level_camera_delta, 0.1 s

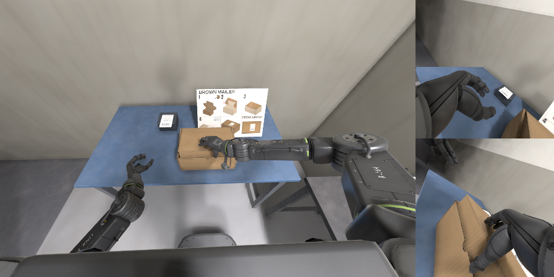R 1 552 368, -28 94 22, -73 -35 58, 81, tips 7 -7 103, 19 87 105, 3 90 105, -10 90 102, -24 88 85. L -249 500 291, 40 37 84, 90 0 -44, 30, tips 13 -18 104, 20 -60 105, 5 -60 105, -8 -33 55, -18 -33 50. Base. Head -2 51. Camera 715, 0 78 62, 100 0 0

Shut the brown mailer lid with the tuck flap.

R499515496500507498500t505497500i500498501m500500500r500500500l500500500 L500500500500500500501t500501500i500500500m500500500r500500500l500500499 B500500500 E501500
